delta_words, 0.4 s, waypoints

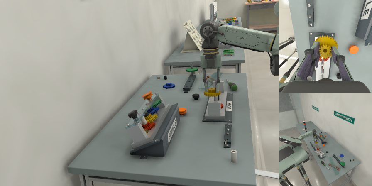R 270 412 1192, 0 100 -2, -97 0 26, 31. Base. Camera 568, -4 32 95, 99 11 0

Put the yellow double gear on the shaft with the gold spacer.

R right 52 down 14 away 137 tipaway 1 cw 3 tipright 1 close 10 B500500500
